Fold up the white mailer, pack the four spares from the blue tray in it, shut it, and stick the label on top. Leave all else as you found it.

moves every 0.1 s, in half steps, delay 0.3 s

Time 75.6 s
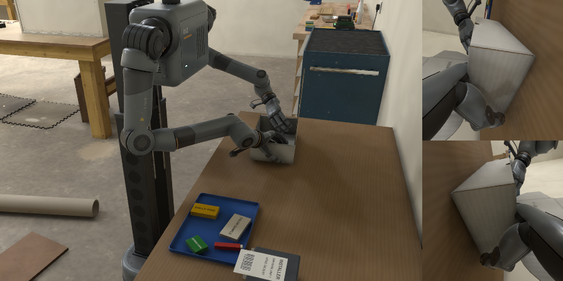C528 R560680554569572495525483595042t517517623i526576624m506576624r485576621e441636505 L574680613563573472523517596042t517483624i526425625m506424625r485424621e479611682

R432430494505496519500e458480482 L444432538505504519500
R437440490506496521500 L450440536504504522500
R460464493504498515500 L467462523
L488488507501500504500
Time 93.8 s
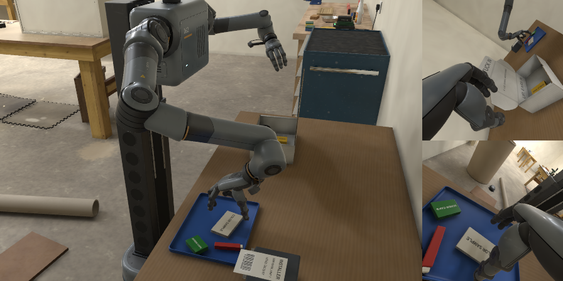C528 R510672462498600501413498548091t517493623i528600625m506600625r487540567e455589452 L569624652531585458506542590042t517483624i526425625m506424625r485424621e472590693

R499538498t500504500i500495500m500495500
R500526500t500505500i500495500m500495500
R500516500t500505500i500495500m500495500
R500508500t500505500i500495500m500495500
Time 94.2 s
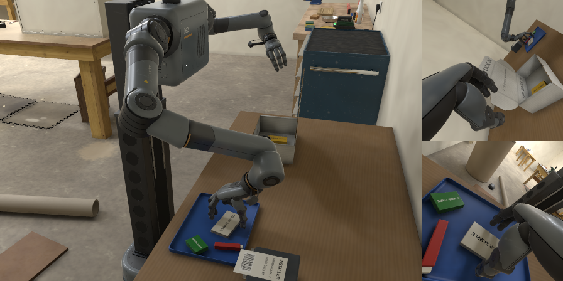C528 R509682462498600501413498550078t517500624i528593625m506594625r487540567e457594455 L569624652531585458506542590042t517483624i526425625m506424625r485424621e472590693

R500508500t500505500i500495500m500495500
Rt500506500i500495500m500495500
Rt500506500i500495500m500495500
Rt500507500i500495500m500495500
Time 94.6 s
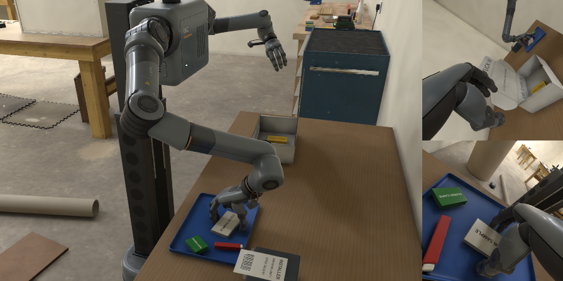C528 R510683462499600500413499550070t517502623i527587625m506590625r487540567e457595455 L569624652531585458506542590042t517483624i526425625m506424625r485424621e472590693

Ri500495500m500495500
Rt500507500i500495500m500495500
Rt500507500i500495500m500495500
Rt500507500i500495500m500495500
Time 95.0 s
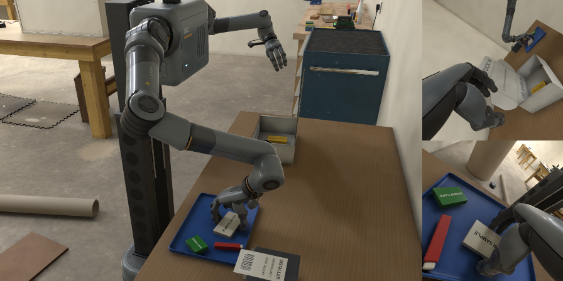C528 R510683462499600500413499550063t517504623i527582625m506585624r487540567e458595455 L569624652531585458506542590042t517483624i526425625m506424625r485424621e472590693

Rt500507501i500495500m500495500
Rt500510501i499493500m500493500
R497504500t500514500i499488500m500489500
R497502500t500503500i500499500m500499500
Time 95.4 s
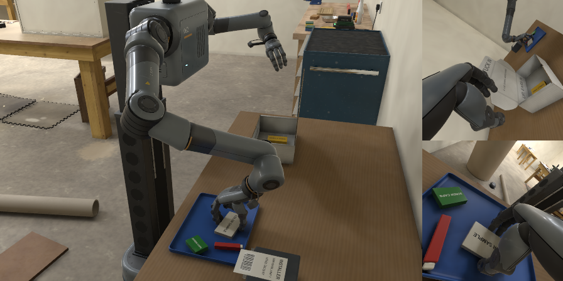C528 R510683462499600500413499550055t517507623i526578625m506579624r487540567e458595455 L569624652531585458506542590042t517483624i526425625m506424625r485424621e472590693

R497502500t501509500i500498499m500499499r500500499
Rt501515499i500496498m500497498r500500497
Rt501516499i500494499m500495498
R497500500t501516499i499493499m500494499r500500497
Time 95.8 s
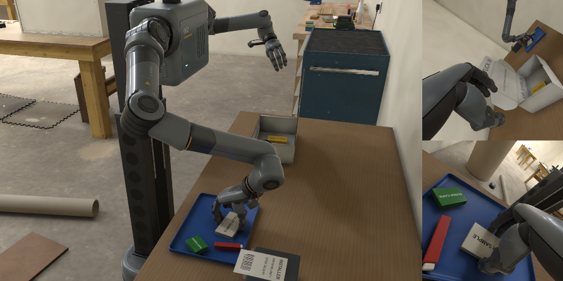C528 R510683462498600501413498550052t516507624i526575625m506576625r487540566e458595455 L569624652531585458506542590042t517483624i526425625m506424625r485424621e472590693

R497486500r500500497
R498466501r500500497
R500434500t502515499m500493498r500500497
R500412500e483448481
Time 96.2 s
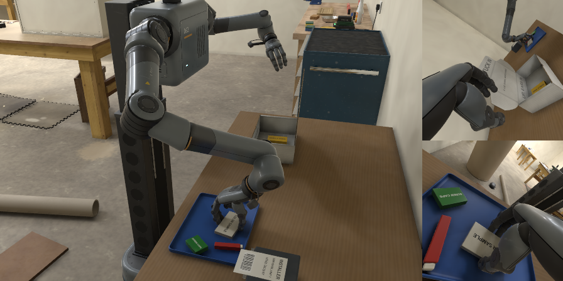C528 R510683462498600501413498550050t516509624i526575625m506576625r487540563e457594455 L569624652531585458506542590042t517483624i526425625m506424625r485424621e472590693

R498438501r500501497
hold
R502500499
Rr500501499
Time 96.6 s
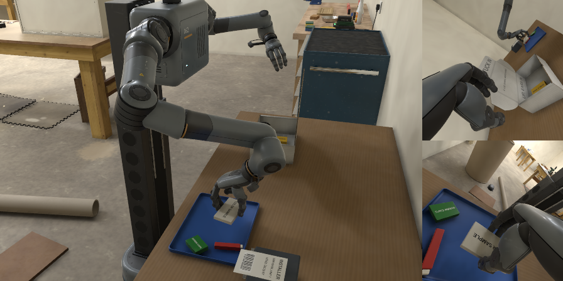C528 R510668462499600500413499550050t517509624i526575625m506576624r487540560e455587452 L569624652531585458506542590042t517483624i526425625m506424625r485424621e472590693

hold
hold
R517492542500518500500
R538486582500534500500
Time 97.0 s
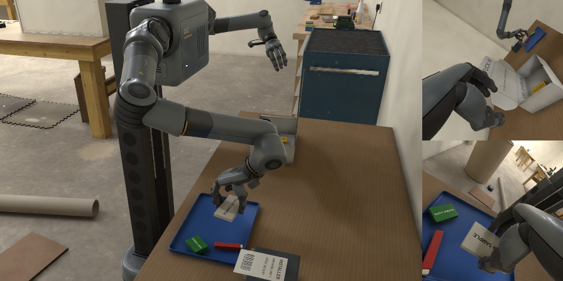C528 R510668462498600501413498550050t517509624i526575625m506576624r487542557e454586451 L569624652531585458506542590042t517483624i526425625m506424625r485424621e472590693

R545484594500538500500
R544484597500540500500
R544486597502540499500
R543486596502540499500
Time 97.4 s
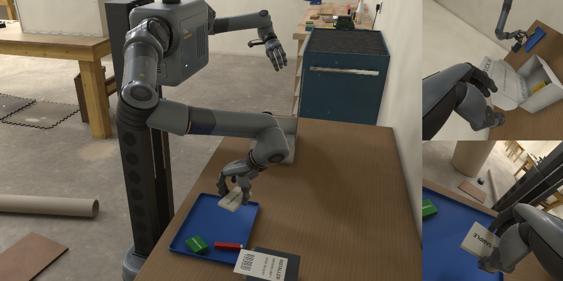C528 R515666474498600501423498563050t517509624i526575625m506576624r487542557e456587452 L569624652531585458506542590042t517483624i526425625m506424625r485424621e472590693

R543484596500540500500
R545484594500540500500e523518510
R545484594502540499500
R543484596502538499500
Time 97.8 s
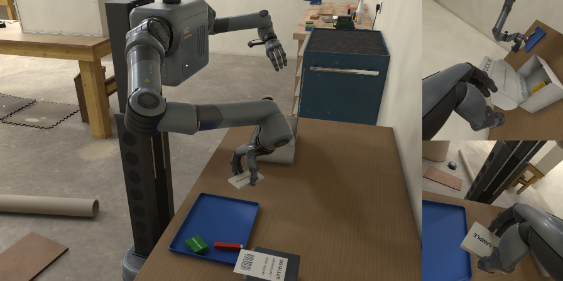C528 R526662498498600501449498586050t517509624i526575625m506576624r487542557e461594455 L569624652531585458506542590042t517483624i526425625m506424625r485424621e472590693

R543486596500540497500
R543486596500540497500
R543486596502538499500
R545490594502536499500
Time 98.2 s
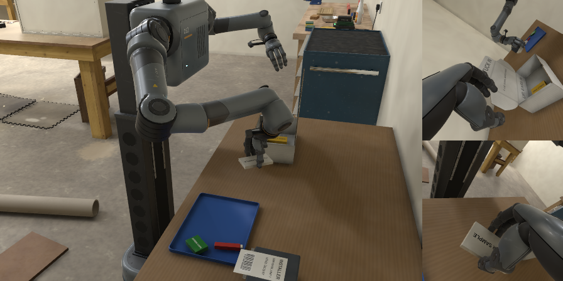C528 R535659519499600501477498597050t517509624i526575625m506576624r487542557e466599458 L569624652531585458506542590042t517483624i526425625m506424625r485424621e472590693

R545496594499528498500
R544500597499520498500
R544502597500518497500
R544504597500520497500
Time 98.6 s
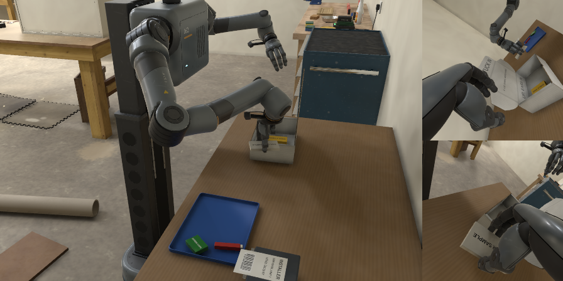C528 R545657540499600502503498600050t517509624i526575625m506576624r487542557e475606465 L569624652531585458506542590042t517483624i526425625m506424625r485424621e472590693

R543510596502522499500
R541518590500522497500
R531548570499514498500
R521578547t500515499r500501499
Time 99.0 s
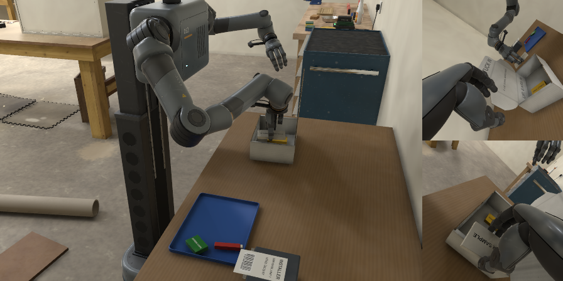C528 R553657560500600502516498599050t517509624i526575625m506576624r487542557e484611474 L569624652531585458506542590042t517483624i526425625m506424625r485424621e472590693

R511598521
R504600505500500497500
R499570496
R498532497
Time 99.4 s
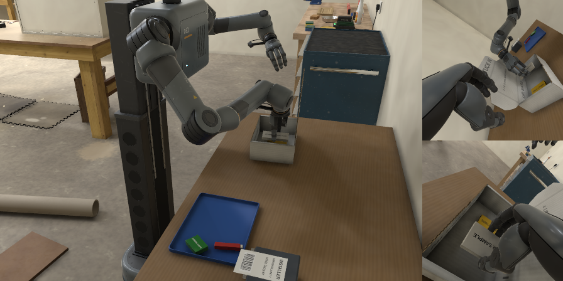C528 R559670574499600502524498597050t517509624i526575625m506576624r486543557e491617487 L569624652531585458506542590042t517483624i526425625m506424625r485424621e472590693

R499516498
R499514498
hold
R502502499
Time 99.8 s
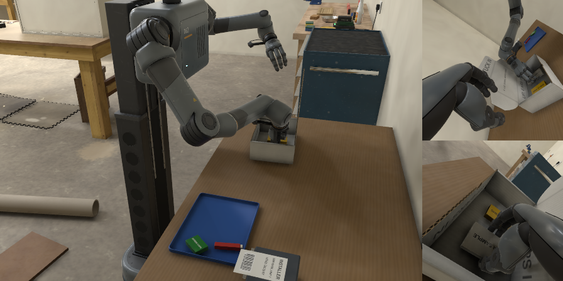C528 R559682574500600502524498597050t516509624i526575625m506576624r486543556e490620491 L569624652531585458506542590042t517483624i526425625m506424625r485424621e472590693

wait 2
R500500500t501511499i500494499m500495499
R500498500t500504500i500498500m500498500
Rt500499500i500501500m500501500
R500490500t500499500i500502500m500501500
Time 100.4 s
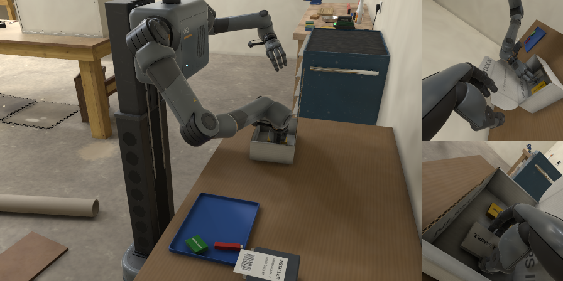C528 R559684573500600502524498597050t516509624i526575625m506576624r486543556e490620492 L569624652531585458506542590042t517483624i526425625m506424625r485424621e472590693

R500452500t500499500i500502500m500502500
R499418498t500498500i500502500m500502500
R499440498t500495500i501507500m500508500r500499502
R500480500i501510500m500510500r500498506
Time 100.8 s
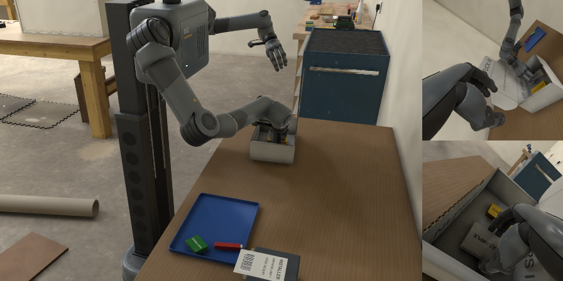C528 R559683573500600502524498597054t516507624i526577625m506578625r486543556e490620491 L569624652531585458506542590042t517483624i526425625m506424625r485424621e472590693

Rt501499500r500497506
Rt501501500r500498506
R499494498t501504500i500497500m500496500r500499505
R496456495t500506500i500495500r500500504
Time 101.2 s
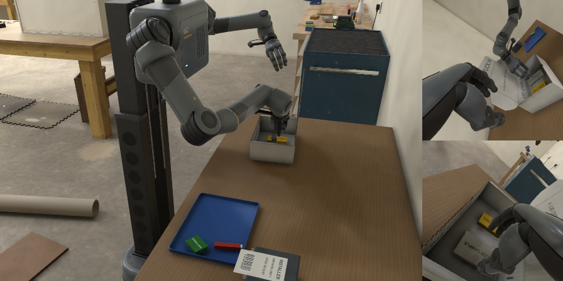C528 R559671573501600502524498597065t516503624i527584625m506585625r487542559e491618488 L569624652531585458506542590042t517483624i526425625m506424625r485424621e472590693

R492422486t500506500m500495500
R476434455t500501500i500500499m500499500
R462464424500498500500t500507500i500497500m500496499r500500499
R455486408t500502500i500499500m500499500r500501500
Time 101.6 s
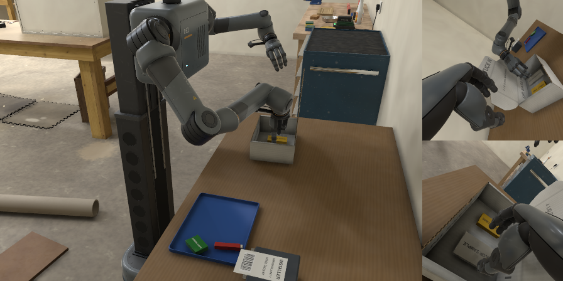C528 R559665573501600502524498597060t517508624i527584625m506584625r487540566e491616485 L569624652531585458506542590042t517483624i526425625m506424625r485424621e472590693

R453496405500496503500t500505500i500497500m500497500
R453498405t500499500i500501500m500501500r500500501
R453498405i500501500
R454502404500498500500i500501500
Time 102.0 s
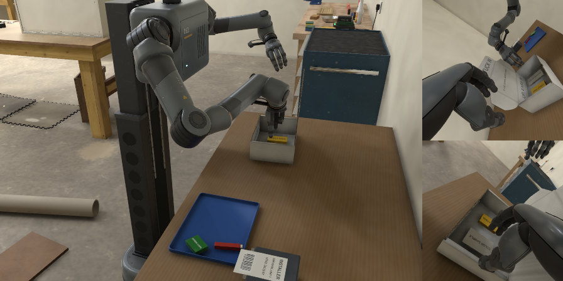C528 R551657556501600502523498597053t517512624i527582625m506581624r487540566e479611471 L569624652531585458506542590042t517483624i526425625m506424625r485424621e472590693

R457504402500496500500
R462506401
R466506400500496503500
R467508402
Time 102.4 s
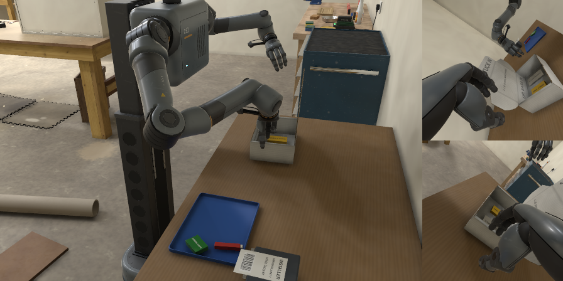C528 R542657538501600502522498598054t517512624i527582624m506582624r487540567e466605462 L569624652531585458506542590042t517483624i526425625m506424625r485424621e472590693

R467508402500498500500
R466508400500498500500
R466506400498496501500
R466506400
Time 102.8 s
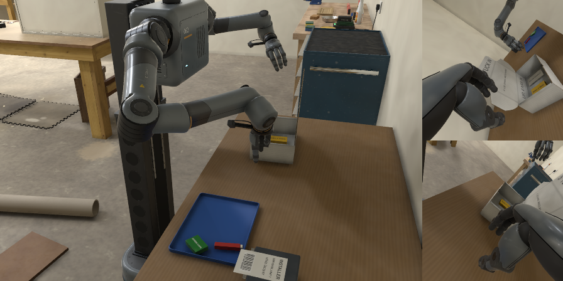C528 R533658513501600502519498598054t517512624i527582624m506582624r487540567e450593454 L569624652531585458506542590042t517483624i526425625m506424625r485424621e472590693

R467508402498498501500
R467508402500496500500
R466508403
R465508401500498503500e488476497
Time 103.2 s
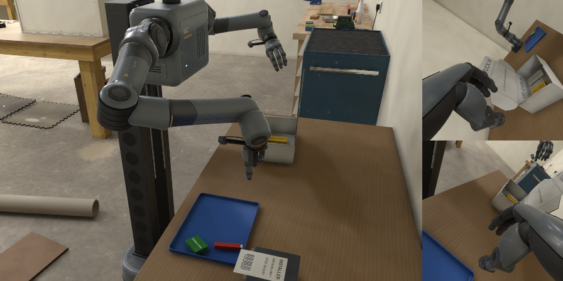C528 R527659493501600502517498599054t517512624i527582624m506582624r487540567e443586452 L569624652531585458506542590042t517483624i526425625m506424625r485424621e472590693

R466506400500498503500e495480496
R467506402500496500500
R466508403
R466508403498496501500
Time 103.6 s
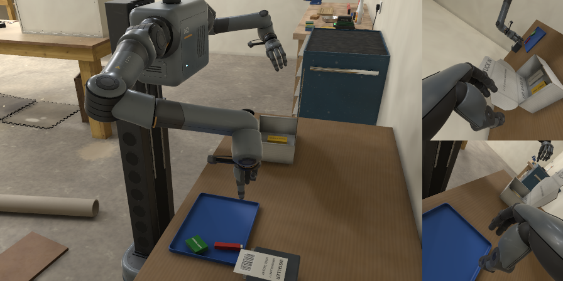C528 R518661469500600502515498599054t517512624i527582624m506582624r487540567e438579451 L569624652531585458506542590042t517483624i526425625m506424625r485424621e472590693

R468512406
R478542431
R487568460
R495550484
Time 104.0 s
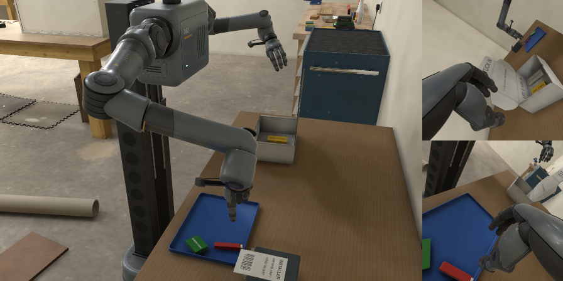C528 R511662447501600502512498599054t517512624i527582624m506582624r487540567e438581451 L569624652531585458506542590042t517483624i526425625m506424625r485424621e472590693

R499518496
hold
hold
hold
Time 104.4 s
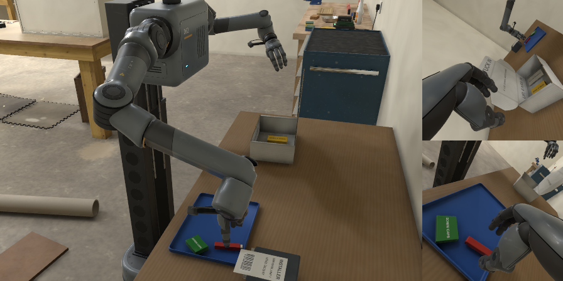C528 R509672438500600503512497599054t517512624i527582624m506582624r487540567e442587453 L569624652531585458506542590042t517483624i526425625m506424625r485424621e472590693

R500500500
R500514500t500505500i500495500m500495500
R501536502
R502548503500502500500t500505500i500495500m500495500e518524507
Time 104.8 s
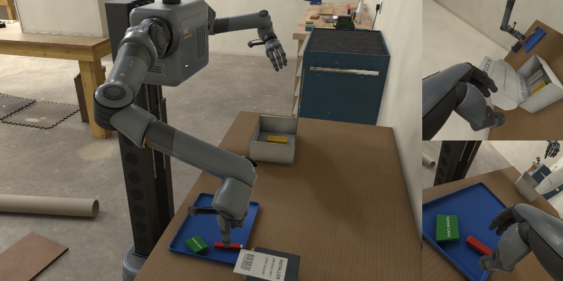C528 R508672439500600502512498599054t517512624i527582624m506582624r487540567e442587453 L569624652531585458506542590042t517483624i526425625m506424625r485424621e472590693

R503544500t500504500i500495500m500495500
R502532499t500504500i500495500m500495500
R498522501t500504500i500496500m500495500
R500510500t500504500i500496500m500495500
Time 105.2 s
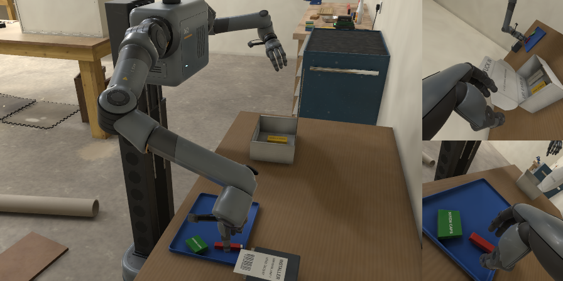C528 R509680439500600502513498599044t517516624i526577624m506577624r487540567e445592454 L569624652531585458506542590042t517483624i526425625m506424625r485424621e472590693

Ri500496500m500495500
Rt500504500i500496500m500495500
Rt500505500i500496500m500495500
R500510503t500505500i500496500m500495500
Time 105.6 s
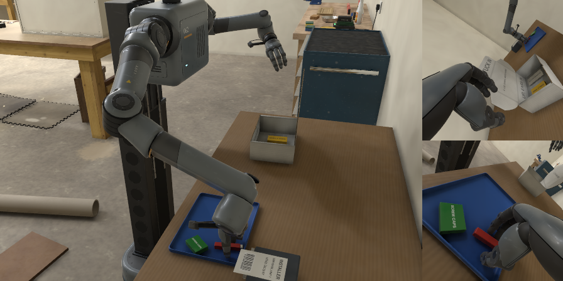C528 R509683439500600501513499599035t517519624i526571624m506570624r487540567e446593455 L569624653531585458507542590042t517483624i526425625m506424625r485424621e472590693

Rt500505500i500496500m500495500
Rt499506500i500496500m500495500
Rt500507500i500496500m500495500
Rt500508499i500496500m500495500
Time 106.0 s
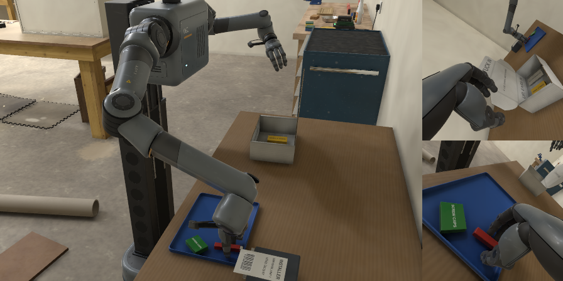C528 R509683438500600500513500599028t517521624i525566624m506565624r487540567e446593454 L569624652531585458507542590042t517483624i526425625m506424625r485424621e472590693

Rt500509499i500495500m500495500
Rt500509499i500495500m500495500
Rt500508500i500495500m500495500
Rt500507500i500498500m500501500
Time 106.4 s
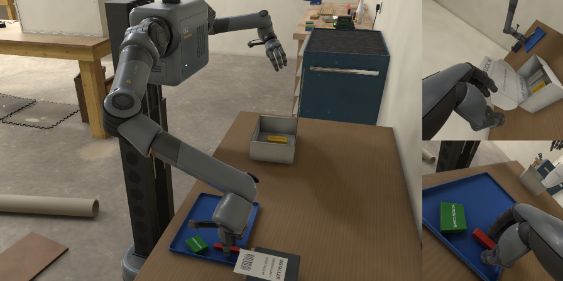C528 R509683438500600500513500599022t517522624i525562625m506558625r487540567e446593454 L569624652531585458507542590042t517483624i526425625m506424625r485424621e472590693

R500506503t500506499i500499499m500499499r500500499
R500504503t501511497i500497498m500496497r500500497
Rt501515496i500494498m500493497
Rm500493497r500500497
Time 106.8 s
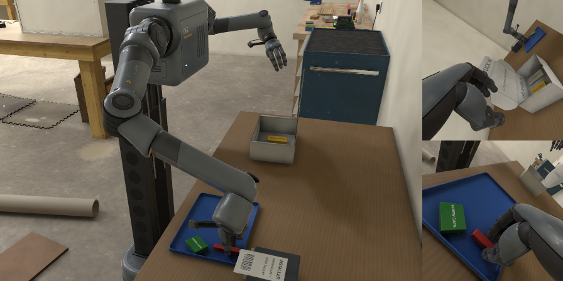C528 R509683438500600500513500599014t517526625i524557625m506555625r487540567e446593454 L569624652531585458506542590042t517483624i526425625m506424625r485424621e472590693

Rt501514496i499493498m500492497r500500497
Rr500500497
Rr500500497
hold
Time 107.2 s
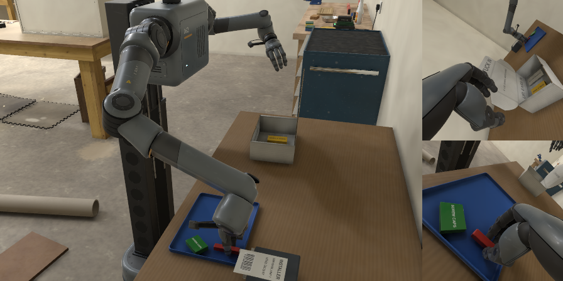C528 R509683438500600501513499599011t517528624i524557624m506554624r487540564e446593454 L569624652531585458506542590042t517483624i526425625m506424625r485424621e472590693

Rr500500497
R498502501
R498498501
R500484500r500501499
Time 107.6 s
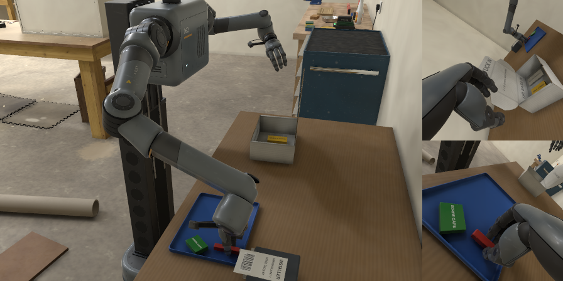C528 R509683439500600501513499599011t516527624i524557624m506554625r487540560e446593454 L569624652531585458506542590042t517483624i526425625m506424625r485424621e472590693

R500466500
R498436501
R498416501r500501499
R500440500
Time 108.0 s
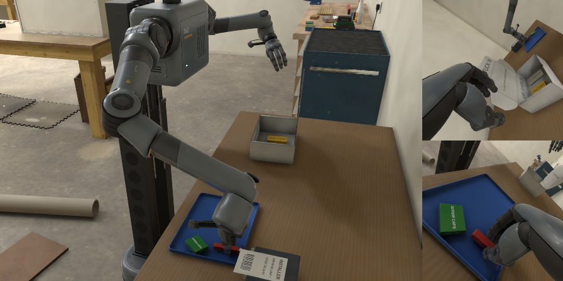C528 R509681439500600502513498599011t516527624i524557624m506554625r487541558e444591454 L569624652531585458506542590042t517483624i526425625m506424625r485424621e472590693

hold
hold
R502500499
R503498508
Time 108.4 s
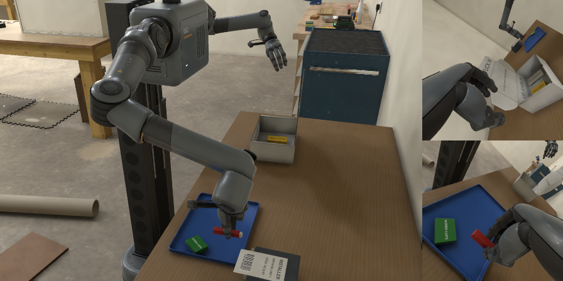C528 R509668439500600501513499599011t516527624i524557624m506554625r487542557e440584452 L569624652531585458506542590042t517483624i526425625m506424625r485424621e472590693

R514494542500502500500e493488498
R527490578e490484497
R533488596500502500500
R534488597
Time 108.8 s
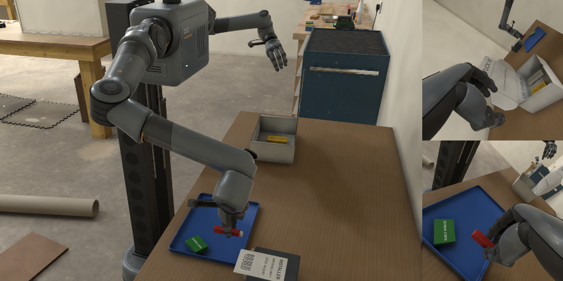C528 R509667441500600502513498599011t516527624i524556624m506554625r487542557e440583452 L569624652531585458506542590042t517483624i526425625m506424625r485424621e472590693

R533490596500504500500t503515497r500501500
R535490594
R536488596502502499500
R534488597502502499500
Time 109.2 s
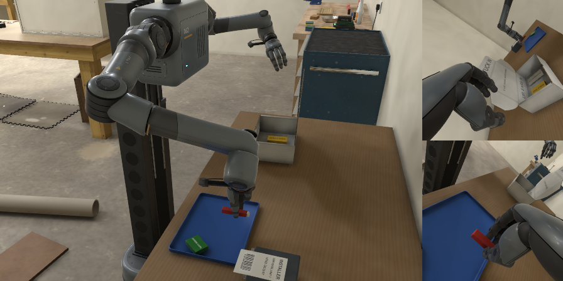C528 R516665459500600501514499599011t516527624i524557624m506554625r487542557e438582452 L569624652531585458506542590042t517483624i526425625m506424625r485424621e472590693

R534488597502504499500t501513497m500493497e520512500
R536488596t501512497i500494498m500494497e527520502
R535488594500502500500e529530505
R533488596500502500500t501511497i500495498e533532507
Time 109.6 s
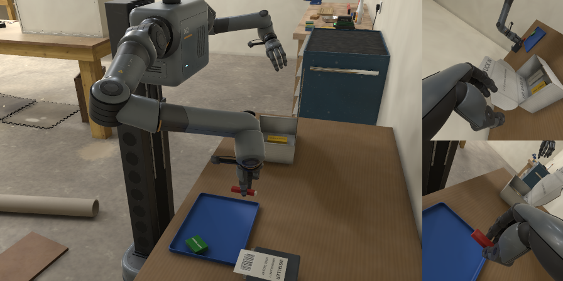C528 R524663483500600502517498599011t517528624i524557625m506554625r486543557e442585452 L569624652531585458506542590042t517483624i526425625m506424625r485424621e472590693

R533488596502504499500m500495497
R536488596
R536488596500502500500t501513497m500494497
R535488594500502500500t501514496i499494498m500493497
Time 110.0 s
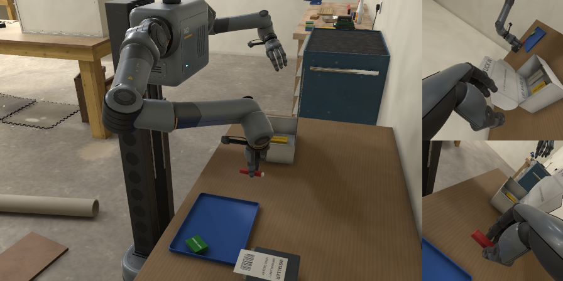C528 R531660502500600501519499598011t517527624i524557625m506554625r486543557e448591453 L569624652531585458506542590042t517483624i526425625m506424625r485424621e472590693

R535490594500504497500
R536492596t501514496i499493498
R537494595500502500500
R539500594500502500500
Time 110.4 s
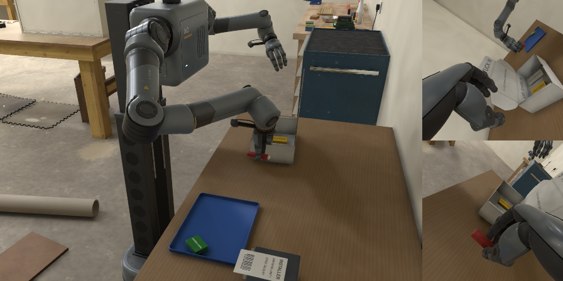C528 R538658523500600502521498598011t517528624i524557624m506554625r486543557e459600457 L569624652531585458506542590042t517483624i526425625m506424625r485424621e472590693

R542502594
R542502594502502499500
R541504592
R538512589
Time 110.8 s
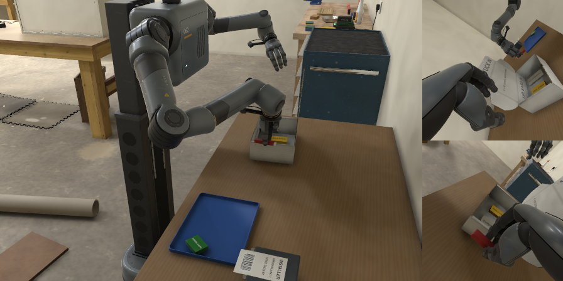C528 R547657544500600502523499597011t517528624i524557625m506554625r486543557e473608466 L569624652531585458506542590042t517483624i526425625m506424625r485424621e472590693

R533536576499502498500
R525564556
R515586529
R505594506
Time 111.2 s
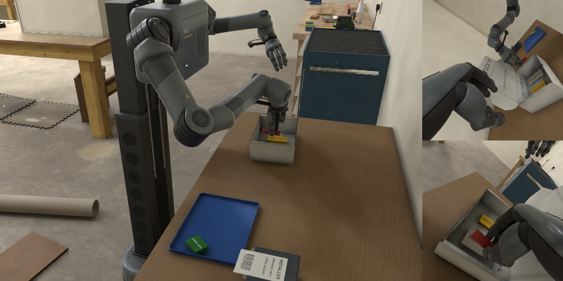C528 R556659565500600502524498597011t517528624i524557625m506554625r486543557e488613480 L569624652531585458506542590042t517483624i526425625m506424625r485424621e472590693

R500566497
R499532496
R499516498
R499512498
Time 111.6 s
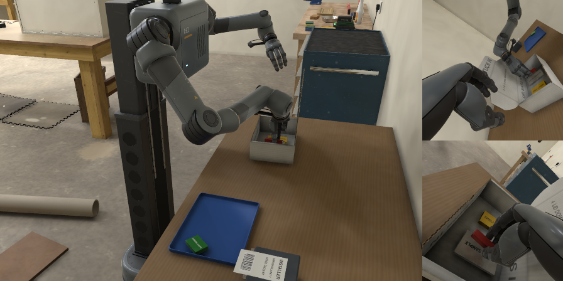C528 R559676574500600501524499597011t517528624i524557625m506554625r486543557e491618489 L569624652531585458506542590042t517483624i526425625m506424625r485424621e472590693

R500508500
hold
R499500498
hold
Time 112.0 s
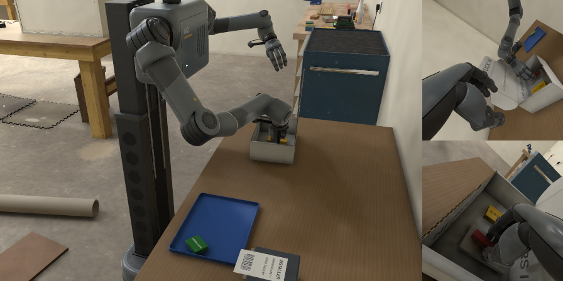C528 R559681573500600501524498597011t517528624i524557625m506554625r486543557e490619490 L569624652531585458506542590042t517483624i526425625m506424625r485424621e472590693

Rt501511497i500495498m500494497
R500498500t500504499i500498499m500498499
Rt500499500i500501500m500501500
R500498500t500499500i500502500
